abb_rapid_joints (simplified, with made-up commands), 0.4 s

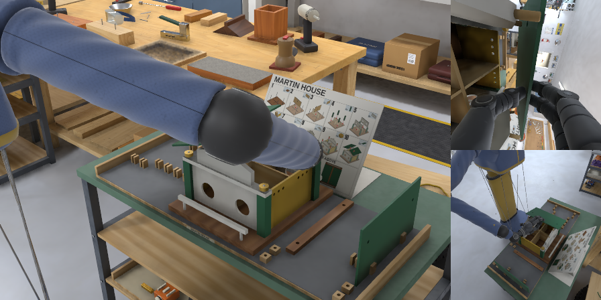R joints 58 67 -93 91 1 55 52, 737 -310 269, 16 98 -11, -7 13 99, 0, tips 0 -10 175, 15 11 178, -15 12 178. Torso joints 873. Base. Camera -241 -1312 968, 58 65 -49, 73 -68 -3
MoveAbsJ [58.2,67.0,-92.6,90.6,1.2,54.6,51.9], v10, fine, tool0;
g_MoveTo 0.0;
Set_thumb [0.0,-9.9,174.6];
Set_index [15.2,11.4,178.0];
Set_middle [-15.2,11.8,178.0];
Set_torso [872.8];
Set_base [0.0,0.0,0.0];

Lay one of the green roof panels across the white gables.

MoveAbsJ [57.2,66.4,-92.2,89.9,2.0,55.2,52.4], v10, fine, tool0;
Set_thumb [0.0,12.1,163.6];
Set_index [15.2,-15.4,163.1];
Set_middle [-15.2,-15.2,163.0];
